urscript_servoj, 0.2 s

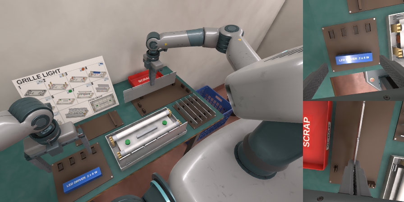R joints 98 30 -102 89 -83 82 -34, 661 -162 120, -1 0 -100, -100 -3 1, 3. L joints 128 70 -124 139 99 -82 65, 394 344 166, 0 0 -100, 0 -100 0, 128. Torso joints 614. Base. Camera 54 221 734, 57 -37 -73, -51 -86 3
servoj([1.7085, 0.5280, -1.7823, 1.5548, -1.4420, 1.4323, -0.5996]) # right
rq_move(250) # right
servoj([2.2284, 1.2166, -2.1679, 2.4251, 1.7326, -1.4271, 1.1307]) # left
rq_move(0) # left
set_torso([0.614])
set_base([0.000, 0.000, 0.0000])

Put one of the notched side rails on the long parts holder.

servoj([1.6920, 0.5448, -1.7794, 1.4090, -1.4457, 1.4441, -0.7575]) # right
rq_move(255) # right
set_base([0.000, 0.000, -0.0001])
